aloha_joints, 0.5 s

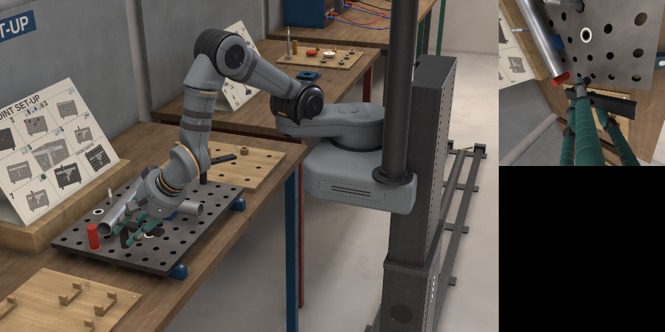R joints -24 -43 46 117 98 -42 45, 524 374 104, 64 1 -77, -66 -50 -56, 35. Torso joints 860. Base. Camera -300 1414 917, 38 -81 -45, -91 -41 -4
[-0.426, -0.742, 0.798, 2.048, 1.708, -0.729, 0.788, 0.27, 0.860, 0.000, 0.000, 0.000]

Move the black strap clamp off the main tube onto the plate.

[-0.422, -0.747, 0.806, 2.047, 1.699, -0.726, 0.797, 0.19, 0.860, 0.000, 0.000, 0.000]
